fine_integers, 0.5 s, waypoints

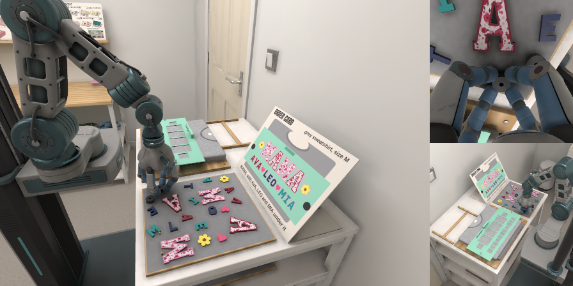R 305 -189 28, 0 0 -100, -90 43 0, 22, tips 0 -20 158, 20 0 158, 0 21 158, -21 0 158. Base. Camera 307 -775 507, 26 83 -49, 96 -28 2
30500,-18916,2819,-16782,26536,32,2203,0,-1971,15789,2015,0,15789,0,2132,15797,-2146,0,15779,0,0,0

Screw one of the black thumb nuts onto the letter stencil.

30544,-18710,5591,-16902,26465,42,499,0,-1010,15379,905,0,15195,0,765,15105,-789,0,15174,14,0,0
